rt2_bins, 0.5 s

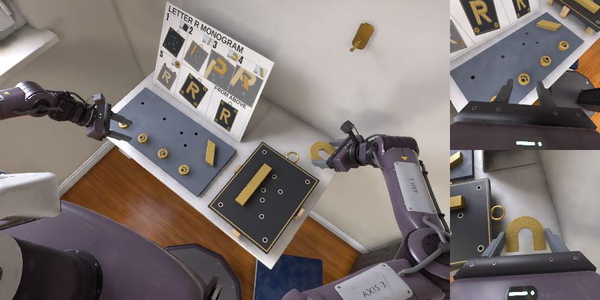R 612 -279 51, 20 52 -83, 94 -34 1, 82. L 424 328 72, 32 -55 -77, -86 -50 0, 50. Base. Camera 125 -172 906, 39 20 -90, 41 -91 -2

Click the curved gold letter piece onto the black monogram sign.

0 120 135 146 128 128 128 88 128 128 128 128 128 128 140 128 128 128
